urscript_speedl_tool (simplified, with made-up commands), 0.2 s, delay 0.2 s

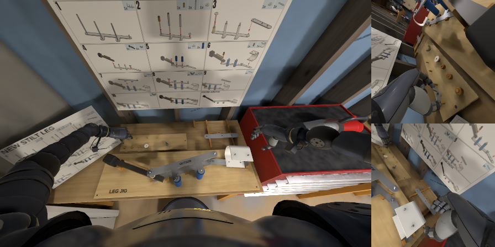R 347 526 276, -9 100 -2, -46 -3 89, 48, tips 15 15 124, 21 78 126, 4 78 125, -12 79 122, -28 81 110. L -395 736 418, 2 94 34, -100 2 -2, 20, tips 15 -22 124, 15 -71 125, 7 -43 65, -9 -41 58, -21 -40 52. Base. Camera 776, 0 81 59, 100 0 0

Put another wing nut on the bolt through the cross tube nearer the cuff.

right: speedl(in_tool([0.000, 0.000, 0.000, 0.00, 0.00, 0.00]), a=5)
right: rq_move(129)
right: set_thumb([0.000, 0.000, 0.000])
right: set_index([0.000, 0.000, 0.000])
right: set_middle([0.000, 0.000, 0.000])
right: set_ring([0.000, 0.000, 0.000])
right: set_little([0.000, 0.000, 0.000])
left: speedl(in_tool([0.065, -0.187, -0.114, -0.02, 0.00, -0.11]), a=5)
left: rq_move(241)
left: set_thumb([0.000, 0.000, 0.000])
left: set_index([0.000, 0.000, 0.000])
left: set_middle([0.000, -0.005, -0.002])
left: set_ring([0.000, 0.000, 0.000])
left: set_little([-0.002, -0.006, -0.006])
set_base([0.000, 0.000, 0.00])
